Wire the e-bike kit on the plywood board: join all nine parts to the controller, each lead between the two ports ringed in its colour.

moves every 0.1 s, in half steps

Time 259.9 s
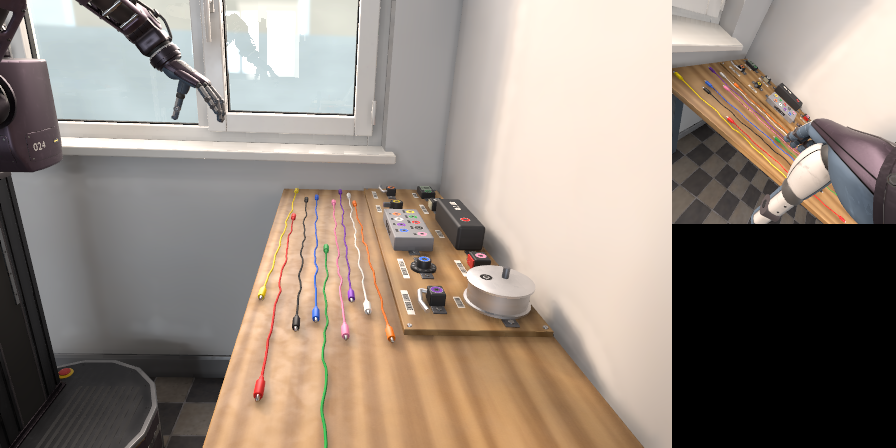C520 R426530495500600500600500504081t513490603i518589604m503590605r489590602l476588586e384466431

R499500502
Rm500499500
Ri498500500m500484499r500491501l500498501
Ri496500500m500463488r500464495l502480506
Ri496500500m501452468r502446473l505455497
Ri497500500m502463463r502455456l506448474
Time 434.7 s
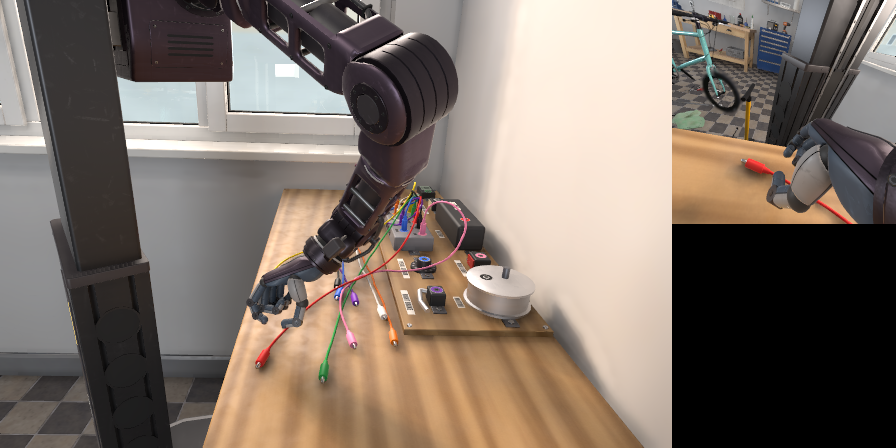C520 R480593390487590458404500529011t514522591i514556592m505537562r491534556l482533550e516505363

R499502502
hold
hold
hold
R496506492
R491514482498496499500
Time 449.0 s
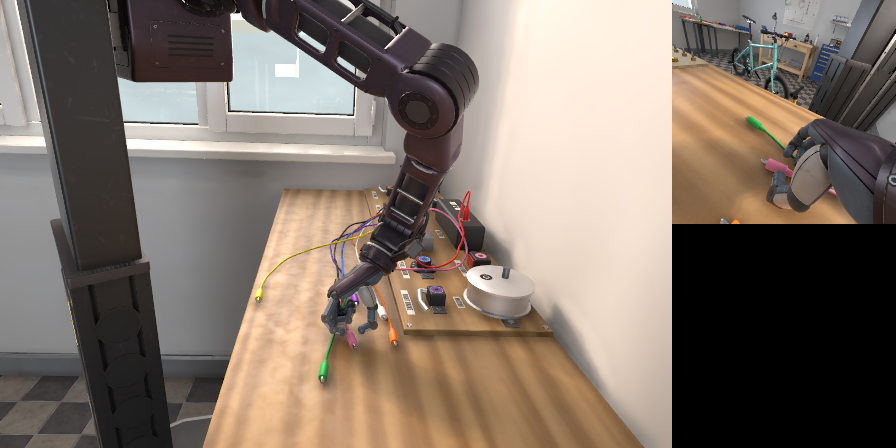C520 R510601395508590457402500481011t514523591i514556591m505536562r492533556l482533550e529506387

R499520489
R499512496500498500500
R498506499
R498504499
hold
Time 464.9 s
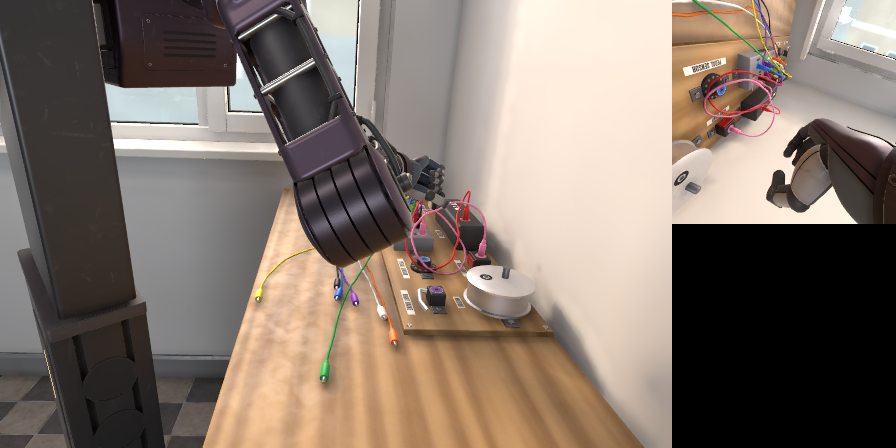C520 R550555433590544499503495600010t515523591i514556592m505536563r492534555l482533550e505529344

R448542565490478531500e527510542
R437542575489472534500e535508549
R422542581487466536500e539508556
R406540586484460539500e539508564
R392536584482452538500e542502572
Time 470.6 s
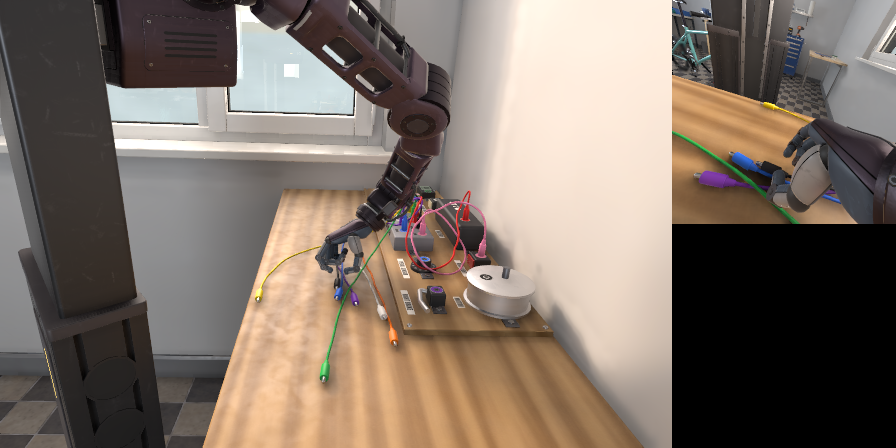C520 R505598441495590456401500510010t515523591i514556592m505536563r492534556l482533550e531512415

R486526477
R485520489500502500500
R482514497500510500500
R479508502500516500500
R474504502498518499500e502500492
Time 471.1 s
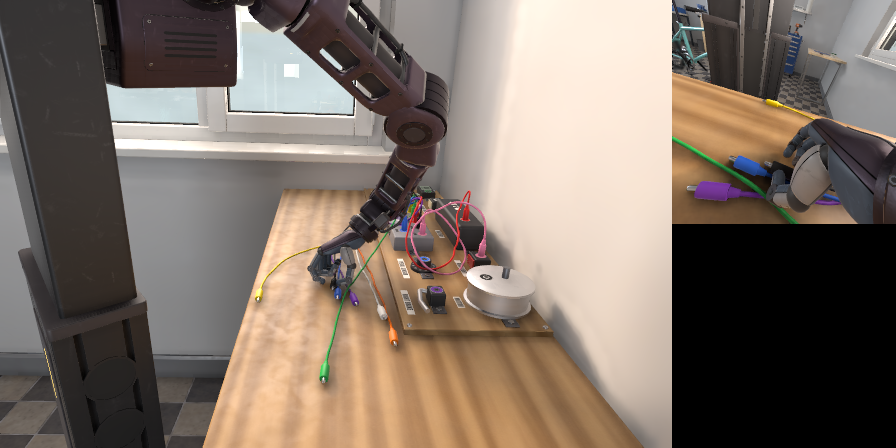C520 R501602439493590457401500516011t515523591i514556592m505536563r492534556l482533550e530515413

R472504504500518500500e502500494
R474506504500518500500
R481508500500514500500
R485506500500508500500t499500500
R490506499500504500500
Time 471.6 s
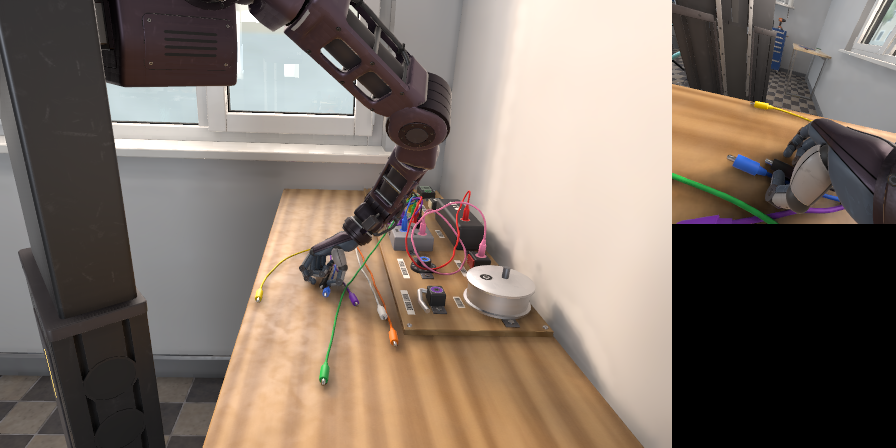C520 R497603439489590458404500526011t515522590i514556592m505536563r492534556l482533550e530515411

R492506500
R494506500500502500500t498501501
hold
hold
Rt497501501
Rt498500501i501495500
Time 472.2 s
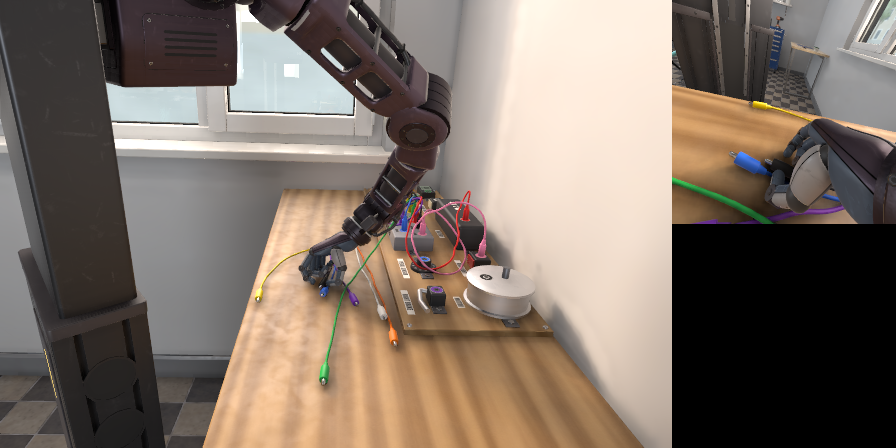C520 R496603439488590458404501528011t516522590i514556592m505536563r492534556l482533550e530515411

hold
Ri501495500
Ri500495500
Ri500495500
Ri500495500
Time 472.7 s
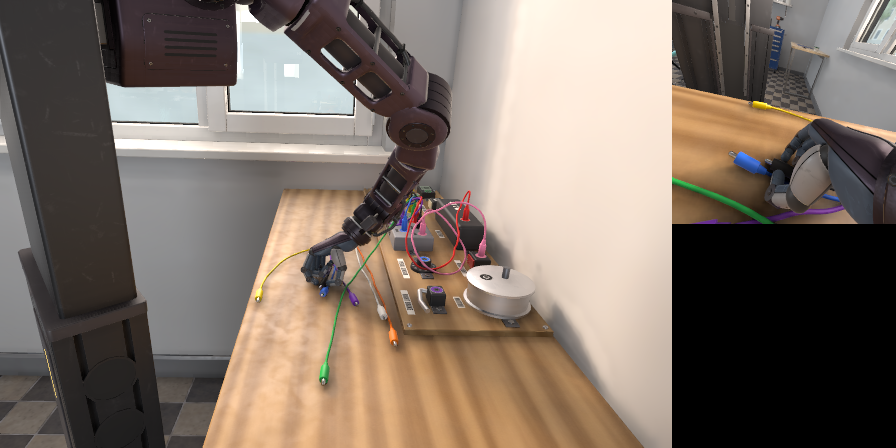C520 R496603439488590458404501528008t516522590i515549592m505536562r492534556l482533550e530515411

Ri500495500
Ri501495500
Ri501495499
Ri500499499
Rt499512496i502489492m500501499r500500499l500500499
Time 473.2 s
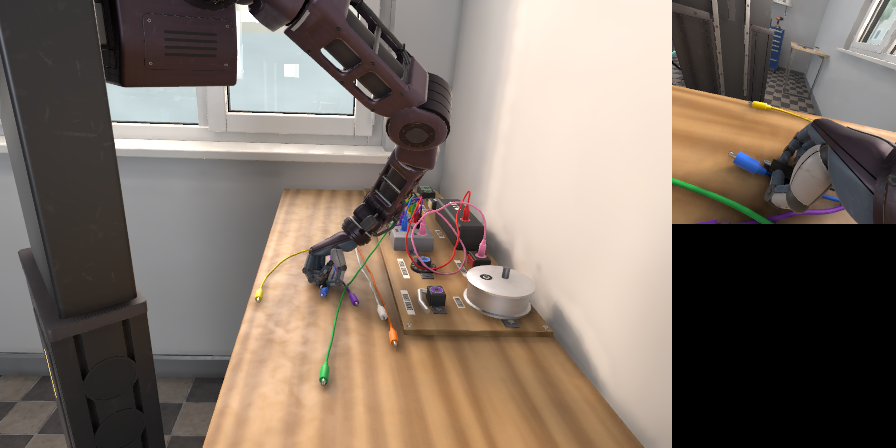C520 R496603439488590458404501528006t516522590i516545592m505536562r492534556l482533550e530515411

Rt501523489i504481483m501500497r500500497l500500498
Rt502529483i506477477l501500498
R494504498i506476477m500500497l501500498
Rt502528482i506475476m500500497r500500498l501500498
Rt503528481i507474475r500500498
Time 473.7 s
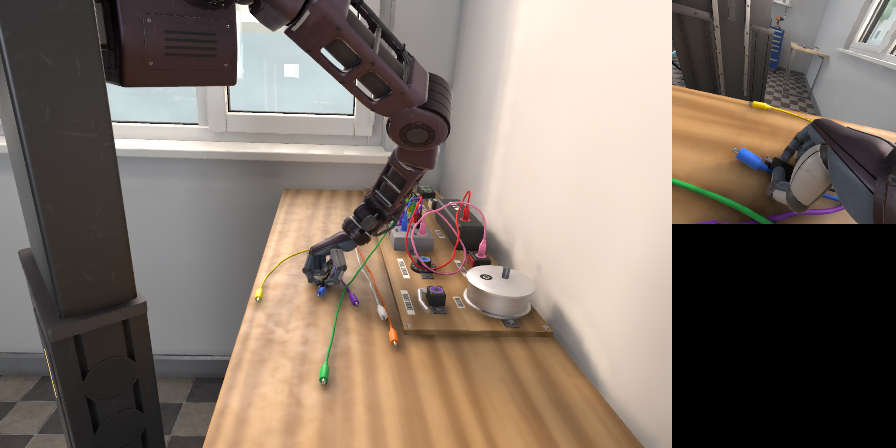C520 R496603439488590458404501528002t516526590i516545592m505536558r492534552l483533547e530515411

Ri507474474m500500497r500500498l500500498
Rt502528480i507473473r500500498l500500498
hold
Rm500500498r500500498l500501498
hold
hold
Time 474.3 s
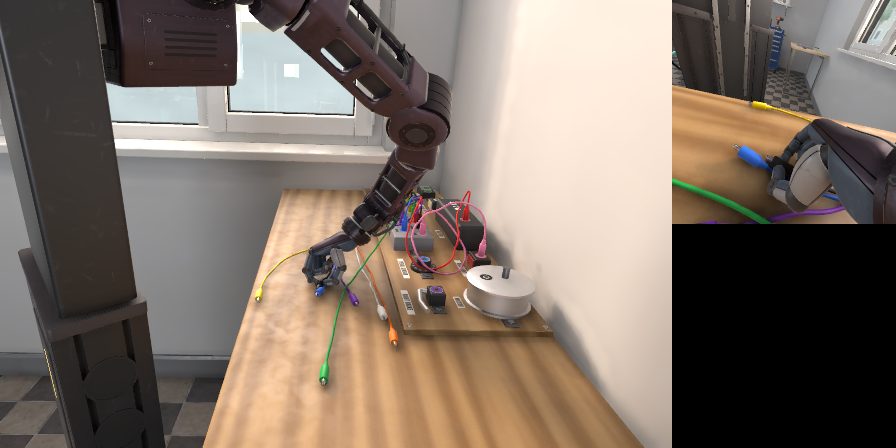C520 R496603439488590458404500528001t517527590i515546593m505537554r492534549l482534544e530515411

Rt502527480m500501498r500501499l500501499
hold
R495502496
R495498496
R496488499r500501499
R498474499
R498464499
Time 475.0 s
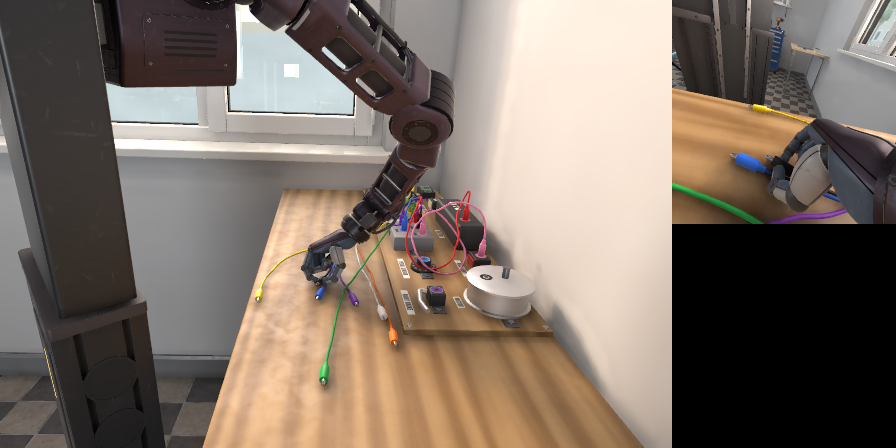C520 R496601439488590458404500528001t517528590i516546593m505538553r492535547l482535543e532514410

R498462499
R497468501
R497478501
R497486501
hold
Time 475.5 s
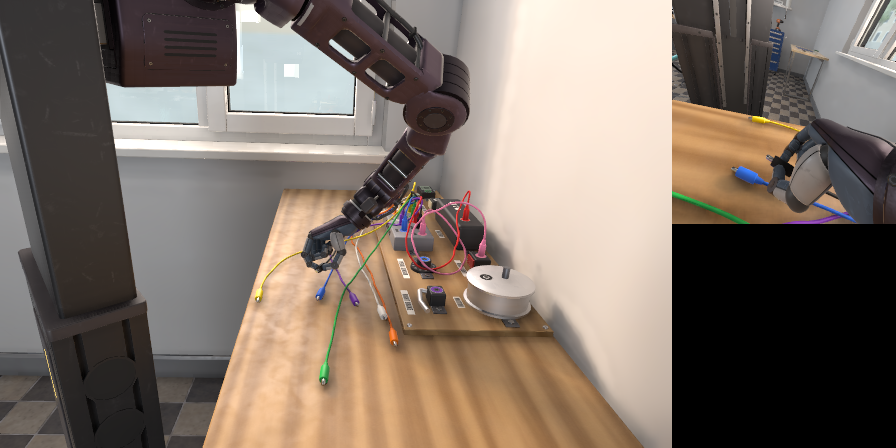C520 R496594439488590458404500528001t517528590i516546593m505538553r492535547l482535543e536509409

R499496502
hold
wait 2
R489506501500502500500
R478512504500506500500e494506506
R465522506500510500500
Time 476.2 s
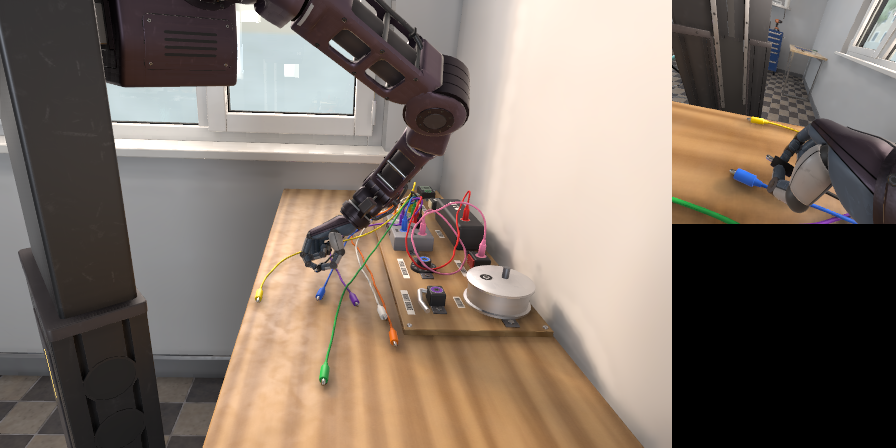C520 R494595439487590458404500529001t517528590i516546593m505538553r492535547l482535543e535509409

R458528508500512500500
R464534508500510500500
R475532505
R489524503500504500500
R496516501
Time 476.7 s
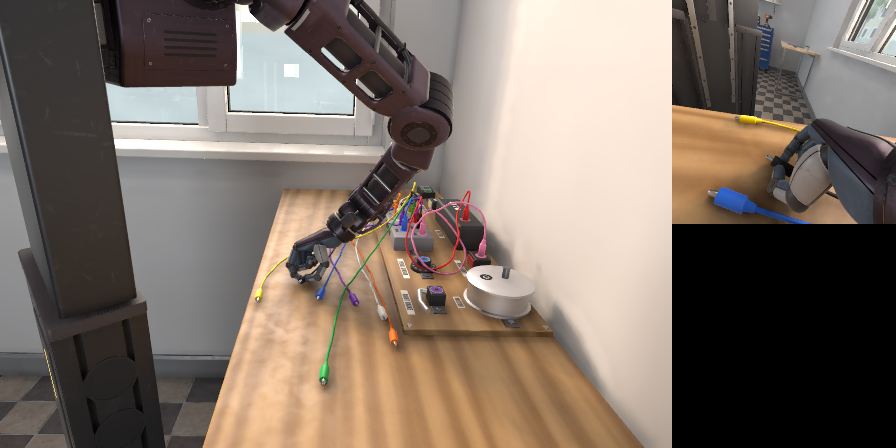C520 R487602440484590459406500535001t517528590i516546593m505538553r492535547l482535543e531515410

R497508501
hold
hold
Rt501522486i506477481
Rt500508496i502490495
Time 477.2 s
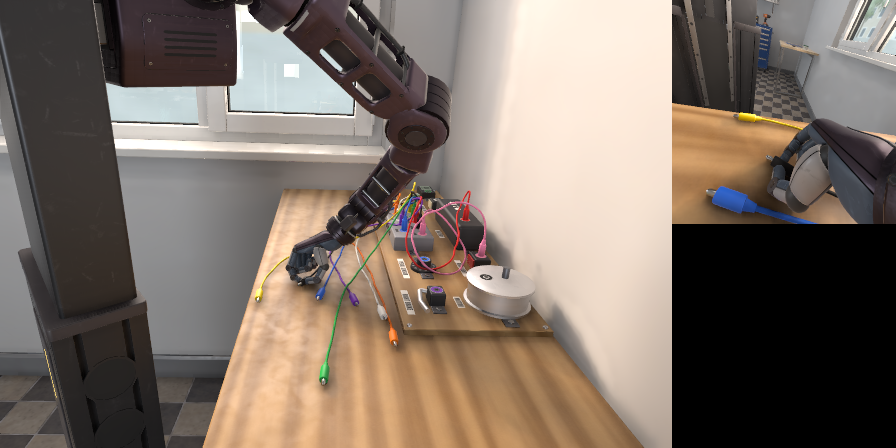C520 R487603441484590459407500536002t517527590i515546593m505538553r492535547l482535543e530516410

Rt500499500i500501500
Rt500497500i500503500
Rt500495499i500505499
Rt498492500i499511498m500499504r500500503l500499501
Rt497494500i499509499m500498506r500499503l500499505
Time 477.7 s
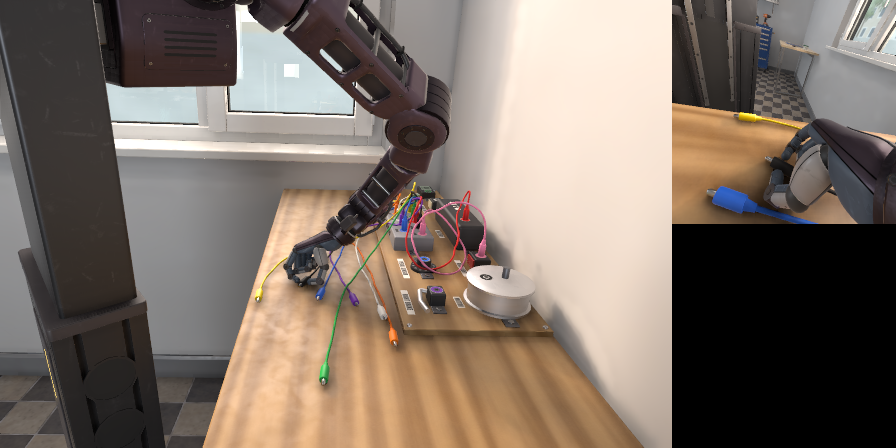C520 R487603440484590459407500536012t516520590i515554592m505537554r492535549l482534544e530516410

Rt498500500i499505499m500499507r500499506l500499504
Rt499503500m500500505
Ri500499500m500501504r500499504l500500501
Rl501499503
R499502502t500501500r500500502
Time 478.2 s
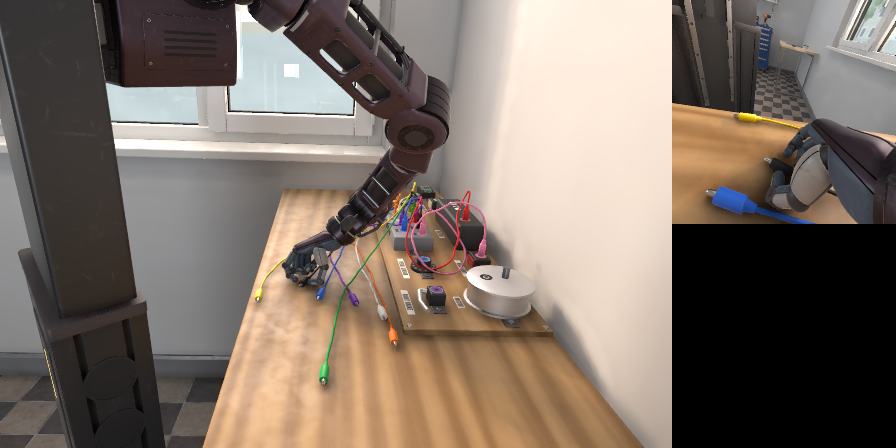C520 R487603440484590459407500536012t515522590i514556592m505537562r492534555l482533549e530516410

hold
R497502501
R497502501
hold
hold
Rt499504500i500495500
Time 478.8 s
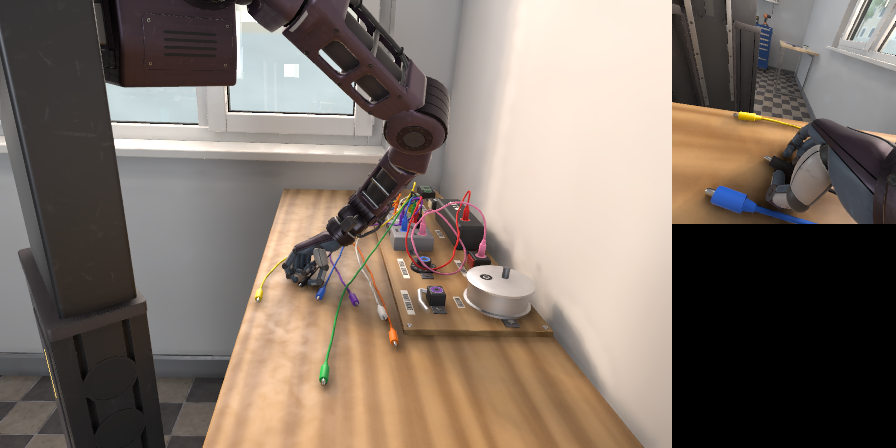C520 R487603441484590459407500536011t515523590i515556591m505537562r492534556l483532550e530516410

Rt500504500
R498500499
Rt500503500i501495500
Ri501495500
hold
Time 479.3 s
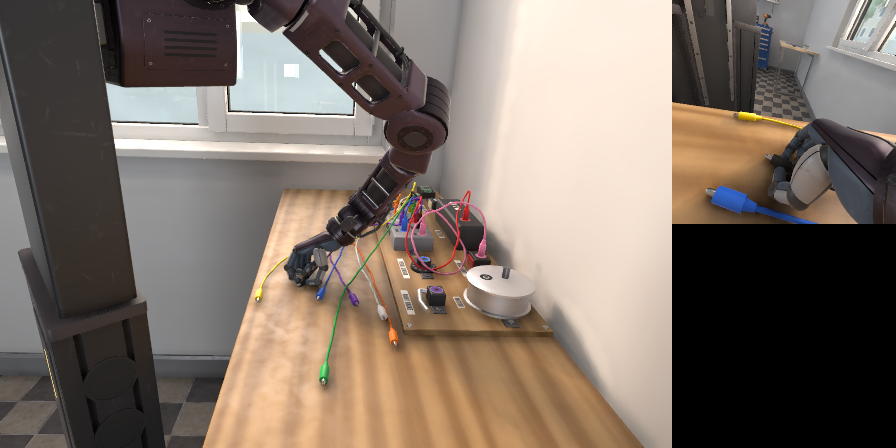C520 R487603441484590459407500536004t515527590i515550592m505537562r492534555l483532550e530516410

Rt501508496i502491495m500500499r500500499l500501499
Rt502518489i504483487m500500497r500500497l500500498
Ri503485488
Rt502514493i502487492m500500497l501500498
Rt501512494i502488494m500500497r500500498l501500498
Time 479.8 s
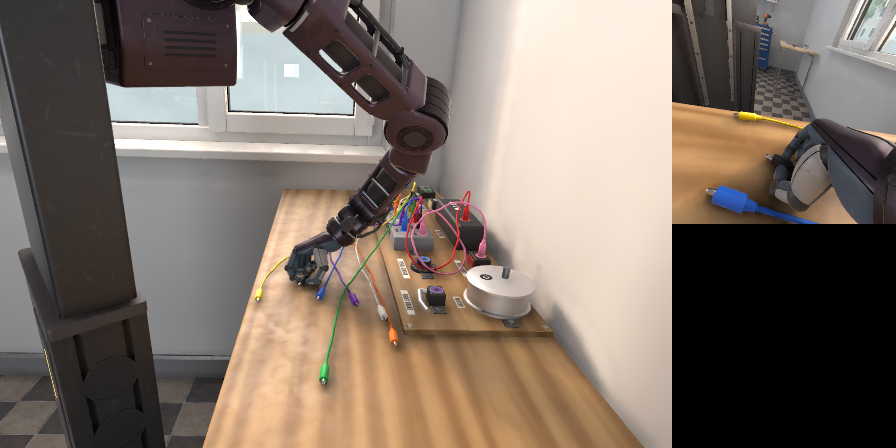C520 R487603440484590459407500536001t515528589i516548591m506537558r492534553l483533548e530516410

Rr500500498
Rm500500497r499500498l500500498
hold
Rt502513494m500500498r500500498l500500498
Rm500500498r500500498
hold
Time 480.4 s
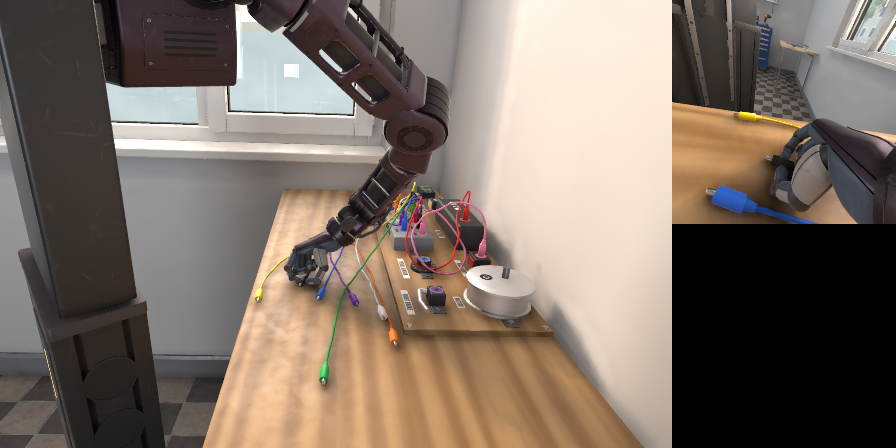C520 R487603441484590459407500536001t514529590i517548591m506537554r492534549l482533545e530516410

hold
Rt503513493i502487492m500501499r500501499l500501499
R497492501
R500484500
R502470501501500498500
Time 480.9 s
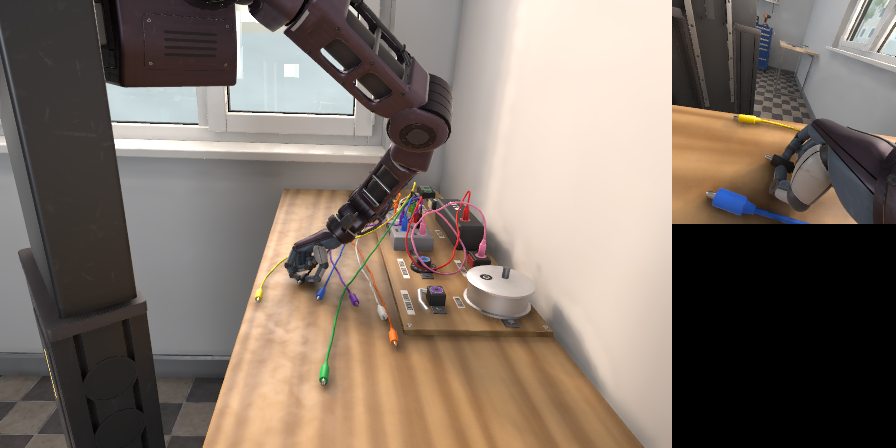C520 R487601441484590459407500536002t515528590i515548591m506538553r492535548l482534544e531515410

R507460498503500497500t502513494r500501499l500501499e529464494
R521452494508502494500e541450483
R539450489514506488500
R564456482521512481500
R581460477527514475500r499501499
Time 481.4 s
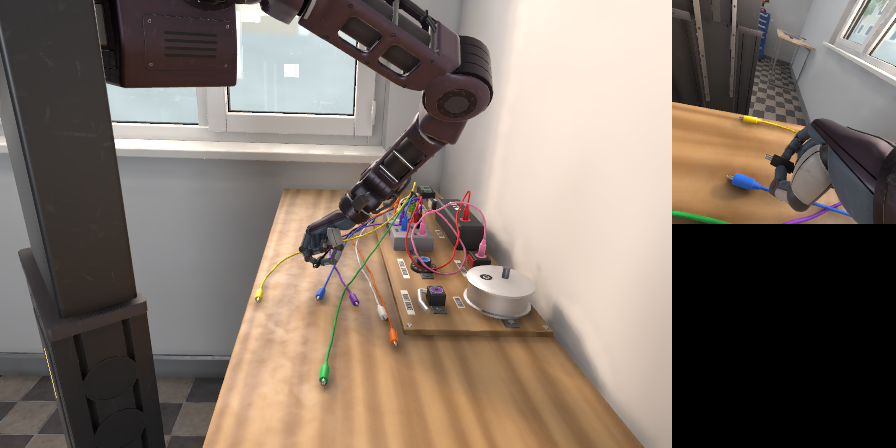C520 R497591438492595470409505541002t515528590i515548591m506538553r492535547l482535543e540503404

R592466472532518470500e542444398
R597466472535520467500t503516491i504485490e531456382
R599466470537526463500i503485491e518464369
R595468471537528461500t502513494i502488493e504470373
R595468471540530458500i503488493e489478373
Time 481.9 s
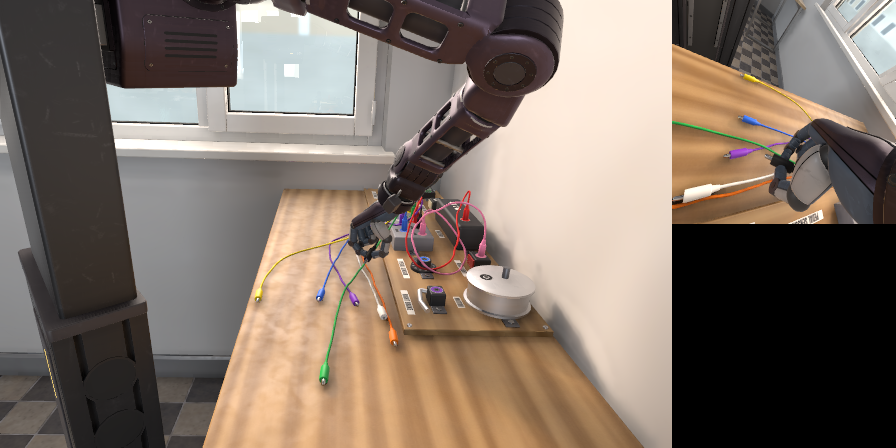C520 R522583432517599499422514561002t515528590i517548591m506538553r491536547l482535543e547493377

R595470471542532454500
R593470470542536452500t503516492i502485490
R589472469541538450500t503518489i504483488
R582474471538538451500t504521487i505481485
R575478475533534454500t504523485i505479483
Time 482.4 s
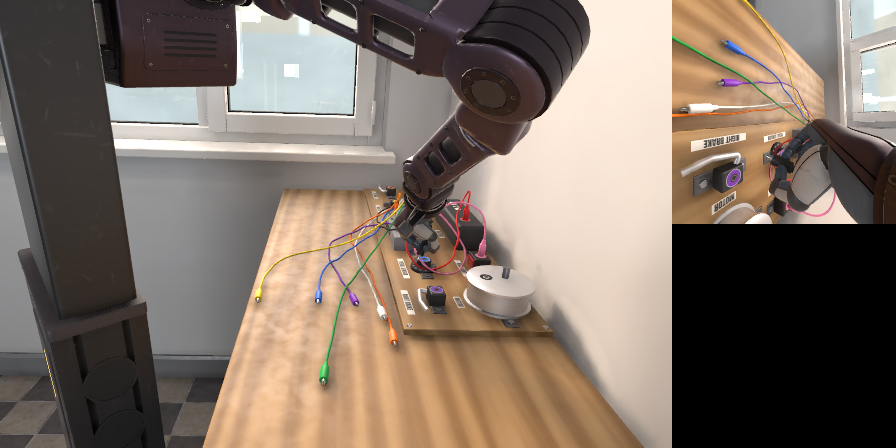C520 R544575426555582519450514586001t515529590i515547591m506538553r491536547l482535543e537496347

R556484482526526464500t504525482i506477480
R537490489518518474500t504526481i506476479
R518496495511510487500
R506500500504504493500t504524483i506477481
Rt504520487i505480485m500500499l500501499
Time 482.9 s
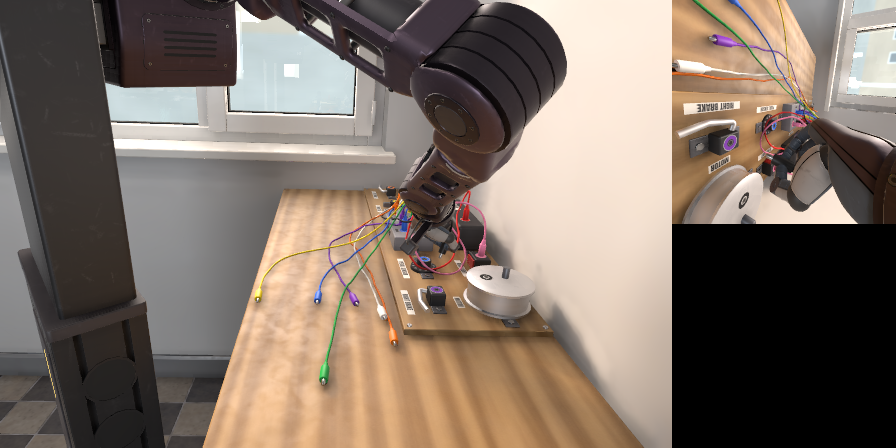C520 R552573424569570521462511592001t515529590i515548591m506538553r491536547l482535543e529501340

Rt503516491i504484489m500501498r500501498
R499500502t502511494i502488493r500501499
Rt502512494i503488493
Rm500499501l500500501
hold
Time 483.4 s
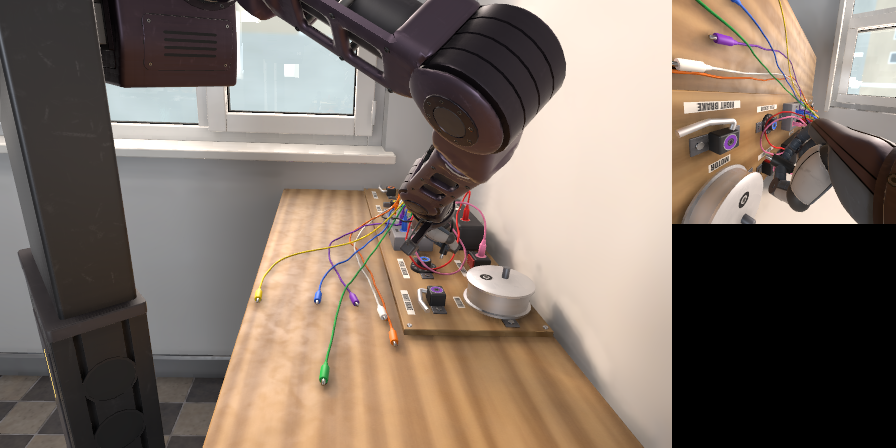C520 R552573424569570520462511592002t516528590i515547591m506538552r491537546l481536542e529501340

hold
R499500504
hold
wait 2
R507498498504506495500
R518496497509510486500
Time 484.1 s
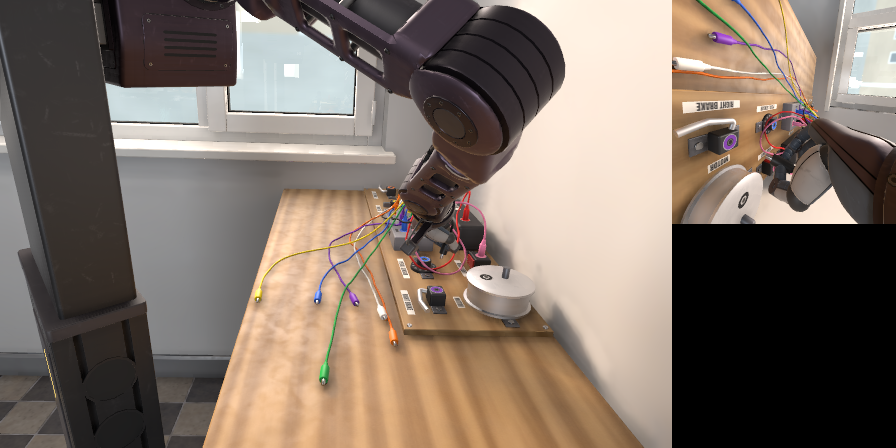C520 R552573424569569520463511592002t516528590i515547591m506538552r491537546l481536542e529502340

R531496493516518476500r500499501
R545494491523524467500
R555494490526528462500t502514492i503487491
R559496493526528462500t503517490i504484489
R554504500520522469500t503520488i505482486
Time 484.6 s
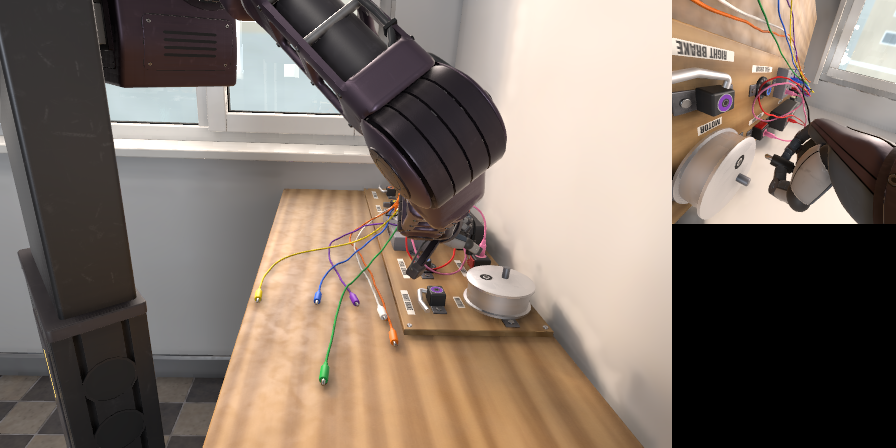C520 R564571422587546516482500598002t516528590i515547591m506538552r491536547l481536543e518514338

R546510506515516479500t503522486i505480484e476548524
R534514513508508488500t504524484i506478482
R521516513t502521487i505480486r500501499
R510514509t501517490i504483489m500501499l500500499
R503508503t501513493i503487492
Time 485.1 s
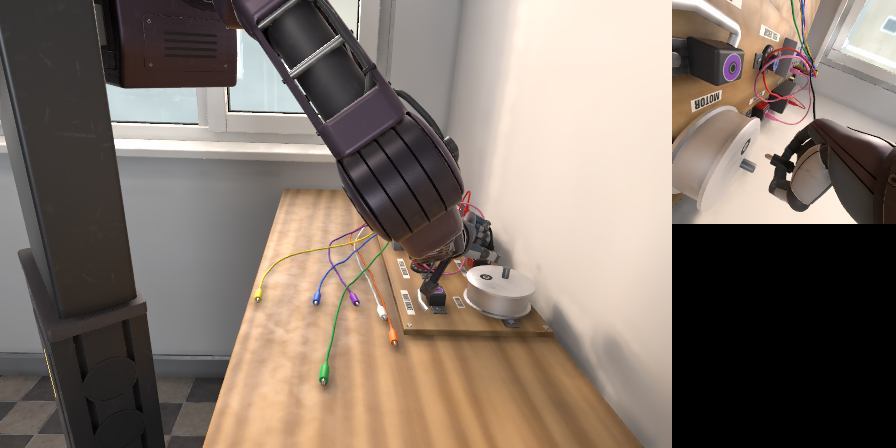C520 R572575423592536512489495599001t515529590i515547591m506538552r491537546l481536542e515522343

R499504502
Rt501514493i503486492m500500501l501500500
hold
R499500502
hold
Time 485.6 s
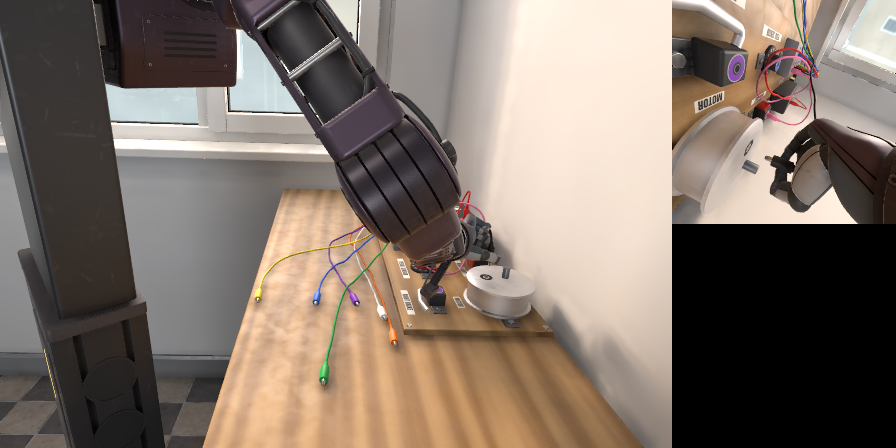C520 R572575424592536512489495599002t514528590i515547592m506538552r491537546l481536542e514522343

hold
hold
R497508501501500504500
R499516502504500508500
R499522502
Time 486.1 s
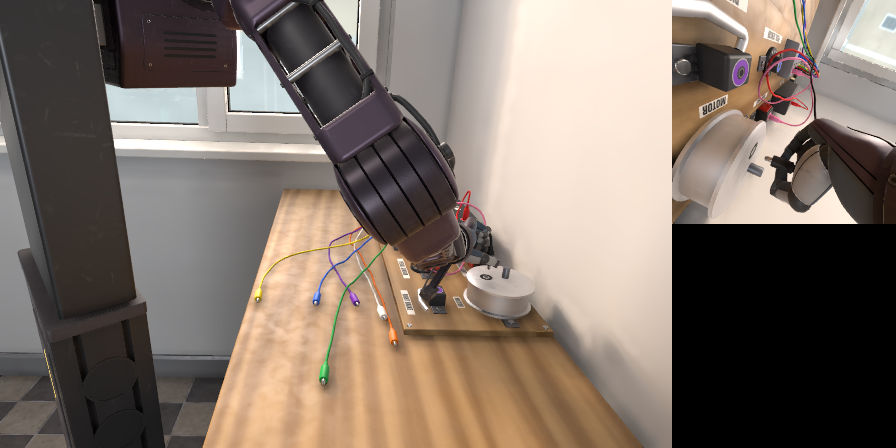C520 R572577424591539513489493599002t514528590i515547592m506538552r491537546l482536542e514523344

R499522502503500503500
R497522501501500503500
R497518501
R497510501
R500506500
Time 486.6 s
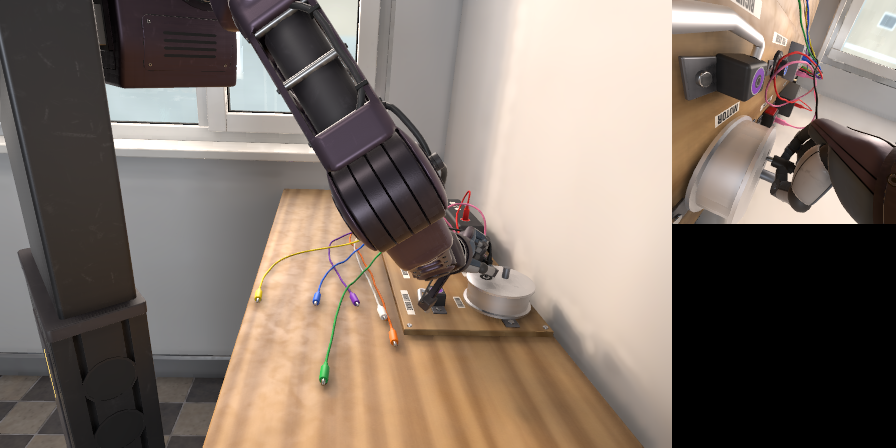C520 R572582424591540513489492599002t514528590i515548592m506538552r491537546l482536542e513525346

Rt503515492i503485490r500499501l500499501
R499504502t504518490i504483488
Rt505521487i505480485
Rt505523485i505478482
Rt505525482i506477480
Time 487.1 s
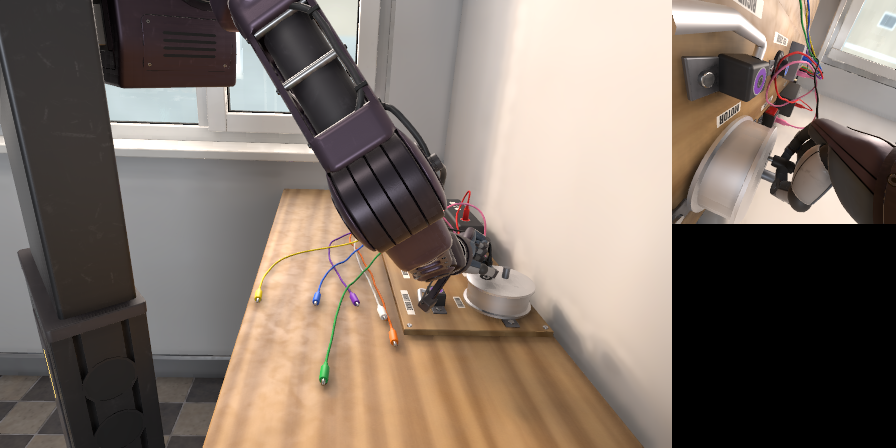C520 R572582424591540513489492599001t514529590i515547591m506538552r492536547l481535543e513526346

Rt506527480i507475478
hold
R500502500502500501500
R498504499508500502500
R498508499510500503500
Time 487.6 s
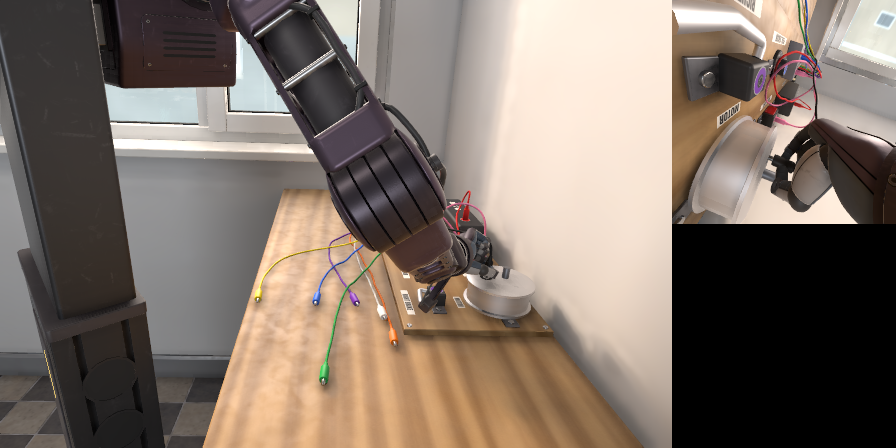C520 R572582423590540514490489599001t514529590i515548591m506538552r492536547l481535543e513526346

R498512499508500502500
R498514499
R498516499502500501500
R499518497
R499518497
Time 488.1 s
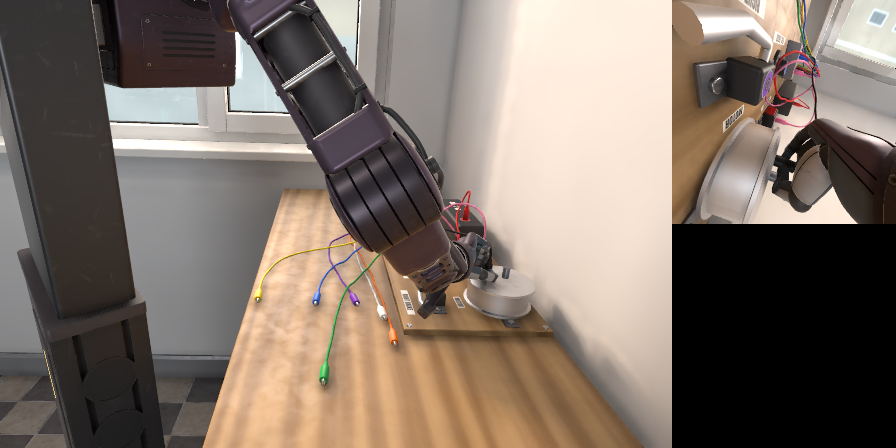C520 R572584423590540515490485598001t513530589i515548592m506538552r492536547l481535543e512526347

R499520497500500500500
R499522497
R499522497t507524482
R499520497499498502500
R499514497495500503500
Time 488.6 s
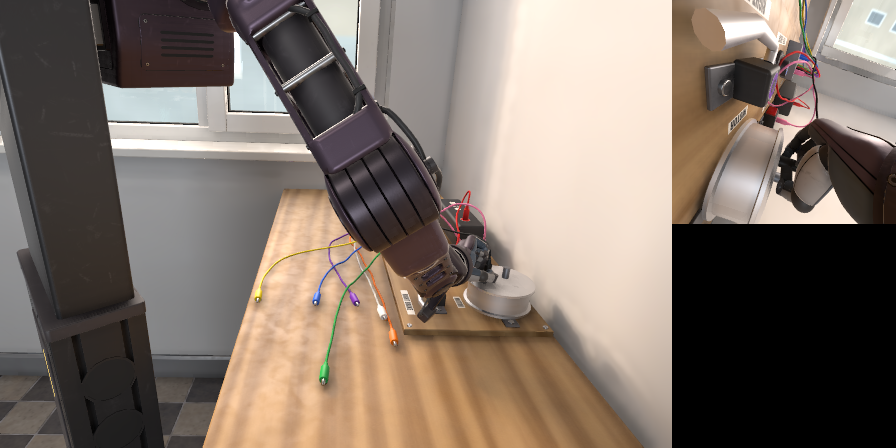C520 R572585423591539516490484598000t510532588i515550592m506538552r492536547l481535543e513527348

R498504499489500501500
R497500501487500500500
R497498501
R497498501
hold
